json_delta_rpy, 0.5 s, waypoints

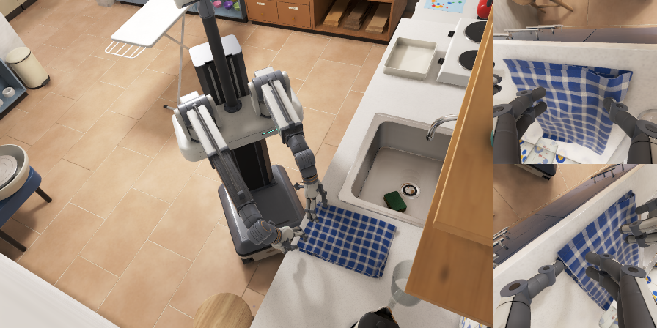R 682 46 959, -5 55 -84, -28 80 54, 30, tips 0 -24 145, 12 23 147, -12 23 147. L 588 172 960, 45 3 -90, -61 74 -28, 80, tips 0 49 146, 12 -48 147, -12 -48 147. Camera 1329 -107 2336, -62 4 -78, 28 94 -17

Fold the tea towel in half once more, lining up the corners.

{"right": {"position": {"x": -8.8, "y": 1.8, "z": -0.9}, "thumb": {"thumb_x": 0.0, "thumb_y": -0.1, "thumb_z": 0.0}, "index": {"index_x": 0.0, "index_y": 0.1, "index_z": -0.1}, "middle": {"middle_x": 0.0, "middle_y": -0.4, "middle_z": -0.1}}, "left": {"position": {"x": -0.3, "y": 0.6, "z": 2.5}, "rotation": {"roll": -7.0, "pitch": 1.1, "yaw": 20.2}, "thumb": {"thumb_x": 0.0, "thumb_y": 0.3, "thumb_z": 0.0}, "index": {"index_x": 0.0, "index_y": 0.6, "index_z": 0.4}, "middle": {"middle_x": 0.0, "middle_y": -0.7, "middle_z": -0.1}}}
